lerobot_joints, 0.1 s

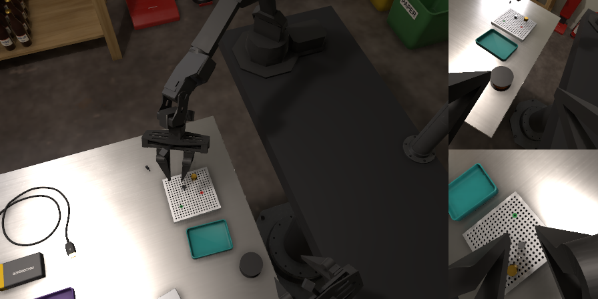R joints 39 22 90 23 40 141, 454 -89 930, 22 50 -84, 90 -44 -2, 27. L joints 27 -20 137 62 41 95, 299 214 1002, 21 -76 -61, -95 -30 6, 66. Camera 482 318 1755, -17 -46 -87, -95 32 1
{"right_j1.pos": 38.6, "right_j2.pos": 22.4, "right_j3.pos": 89.7, "right_j4.pos": 22.9, "right_j5.pos": 40.4, "right_j6.pos": 140.9, "right_grip.pos": 41, "left_j1.pos": 27.1, "left_j2.pos": -20.1, "left_j3.pos": 136.7, "left_j4.pos": 62.1, "left_j5.pos": 41.4, "left_j6.pos": 95.3, "left_grip.pos": 100}

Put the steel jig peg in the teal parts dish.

{"right_j1.pos": 38.6, "right_j2.pos": 22.5, "right_j3.pos": 89.7, "right_j4.pos": 22.9, "right_j5.pos": 40.0, "right_j6.pos": 140.9, "right_grip.pos": 41, "left_j1.pos": 27.1, "left_j2.pos": -20.1, "left_j3.pos": 136.7, "left_j4.pos": 62.1, "left_j5.pos": 41.4, "left_j6.pos": 95.3, "left_grip.pos": 100}
